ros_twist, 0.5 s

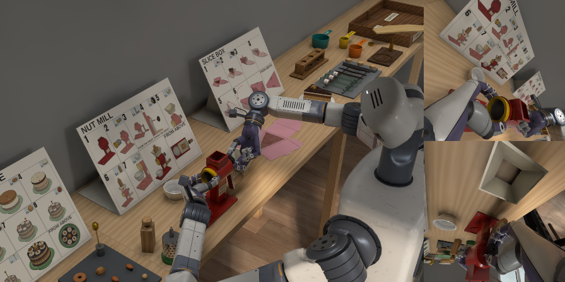R 588 -194 975, 2 100 -1, -35 0 -94, 20, tips 15 29 124, 24 64 125, 5 65 125, -10 42 56, -22 42 51. L 588 -67 975, -2 -100 -2, -91 1 41, 54, tips 16 -12 124, 24 -81 125, 6 -81 126, -10 -43 56, -22 -42 51. Base. Camera -162 987 1956, 48 -69 -55, -82 -58 1

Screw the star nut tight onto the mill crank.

right_twist: {linear: {x: 0.001, y: 0.000, z: 0.000}, angular: {x: 0.01, y: 0.55, z: 0.01}}
right_gripper: {position: 0.006}
right_thumb: {thumb_x: 0.000, thumb_y: 0.000, thumb_z: 0.000}
right_index: {index_x: 0.000, index_y: 0.000, index_z: 0.000}
right_middle: {middle_x: 0.000, middle_y: 0.000, middle_z: 0.000}
right_ring: {ring_x: 0.000, ring_y: 0.000, ring_z: 0.000}
right_little: {little_x: 0.000, little_y: 0.000, little_z: 0.000}
left_twist: {linear: {x: -0.001, y: 0.001, z: -0.001}, angular: {x: -0.01, y: -0.55, z: 0.00}}
left_gripper: {position: 0.039}
left_thumb: {thumb_x: 0.000, thumb_y: 0.000, thumb_z: 0.000}
left_index: {index_x: 0.000, index_y: 0.000, index_z: 0.000}
left_middle: {middle_x: 0.000, middle_y: 0.000, middle_z: 0.000}
left_ring: {ring_x: 0.000, ring_y: 0.000, ring_z: 0.000}
left_little: {little_x: 0.000, little_y: 0.000, little_z: 0.000}
cmd_vel: {linear: {x: 0.000, y: 0.000}, angular: {z: 0.000}}
